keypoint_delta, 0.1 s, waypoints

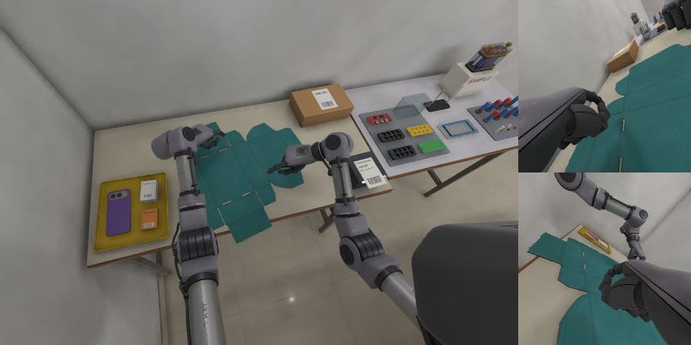R 138 763 423, -26 97 0, -97 -26 0, 0, tips 33 78 95, 26 110 121, 5 40 64, -11 37 59, -27 36 54. L -145 762 529, 15 97 21, -55 26 -79, 0, tips 32 -78 95, 26 -110 121, 5 -40 64, -11 -38 59, -27 -36 54. Base. Camera 1634, 5 88 48, 100 -5 0

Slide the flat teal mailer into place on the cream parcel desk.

R508533500499500503500500505t501500500i500500500m500500500r500500501l500500500 L499534499500500500499500501t501500499i500500500m500500500r500500500l500500500 B500500500
